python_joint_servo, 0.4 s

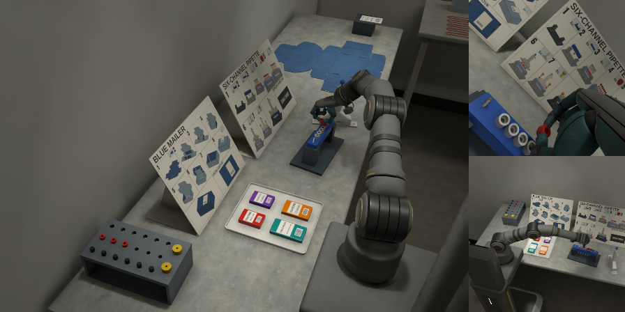R joints 77 57 4 54 38 56 -86, 315 -530 139, 2 -5 -100, 99 -13 3, 4, tips 14 26 90, 15 49 91, 5 37 53. Torso joints 572. Base. Camera 104 736 991, 30 -72 -63, -92 -40 2
arm.servo_j([1.337, 1.002, 0.078, 0.944, 0.658, 0.980, -1.507])
arm.gripper.move(0.004)
arm.move_thumb(0.014, 0.026, 0.090)
arm.move_index(0.015, 0.049, 0.091)
arm.move_middle(0.005, 0.037, 0.053)
torso.move(0.572)
base.move(0.000, 0.000, 0.000)

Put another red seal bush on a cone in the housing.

arm.servo_j([1.353, 1.114, 0.075, 0.785, 0.652, 1.036, -1.511])
arm.gripper.move(0.000)
arm.move_thumb(0.015, 0.032, 0.088)
arm.move_index(0.016, 0.042, 0.087)
